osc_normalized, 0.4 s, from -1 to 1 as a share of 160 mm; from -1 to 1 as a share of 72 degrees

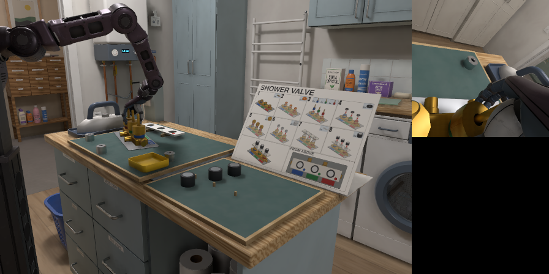R 238 -483 88, 0 0 -100, 48 88 0, 46, tips 13 9 105, 21 68 105, 5 68 105, -9 35 47, -18 35 43. Base. Camera -1058 -428 372, 93 -26 -27, -27 -96 0

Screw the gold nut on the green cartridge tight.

[-0.006, -0.004, 0.001, -0.002, -0.002, -0.494, 0.22, -0.002, -0.062, 0.009, 0.004, 0.030, 0.005, 0.001, 0.026, 0.006, 0.000, 0.000, 0.000, 0.000, 0.000, 0.000, 0.000, 0.000, 0.000]
